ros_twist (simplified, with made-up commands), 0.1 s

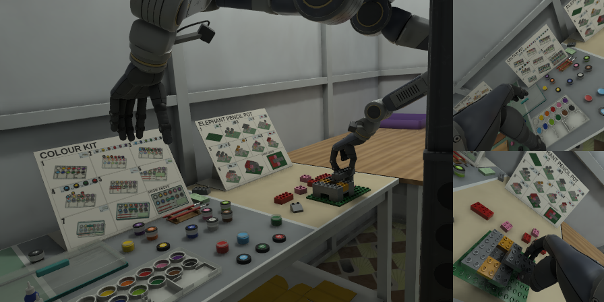R 188 -309 76, 1 1 -100, 95 -32 0, 26, tips 15 27 124, 24 67 125, 6 68 125, -10 43 56, -22 42 51. L 363 400 330, 0 0 -100, -95 30 0, 96, tips 15 12 123, 21 -106 124, 4 -106 125, -13 -107 122, -28 -104 102. Base. Camera -95 856 422, 53 -82 -21, -85 -52 -9

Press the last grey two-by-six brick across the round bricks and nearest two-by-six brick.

right_twist: {linear: {x: 0.002, y: 0.007, z: -0.012}, angular: {x: 0.00, y: 0.00, z: 0.00}}
right_gripper: {position: 0.011}
right_thumb: {thumb_x: 0.000, thumb_y: 0.000, thumb_z: 0.000}
right_index: {index_x: 0.000, index_y: 0.000, index_z: 0.000}
right_middle: {middle_x: 0.000, middle_y: 0.000, middle_z: 0.000}
right_ring: {ring_x: 0.000, ring_y: 0.000, ring_z: 0.000}
right_little: {little_x: 0.000, little_y: 0.000, little_z: 0.000}
left_twist: {linear: {x: 0.000, y: 0.000, z: 0.000}, angular: {x: 0.00, y: 0.00, z: 0.00}}
left_gripper: {position: 0.096}
left_thumb: {thumb_x: 0.000, thumb_y: 0.000, thumb_z: 0.000}
left_index: {index_x: 0.000, index_y: 0.000, index_z: 0.000}
left_middle: {middle_x: 0.000, middle_y: 0.000, middle_z: 0.000}
left_ring: {ring_x: 0.000, ring_y: 0.000, ring_z: 0.000}
left_little: {little_x: 0.000, little_y: 0.000, little_z: 0.000}
cmd_vel: {linear: {x: 0.000, y: 0.000}, angular: {z: 0.00}}
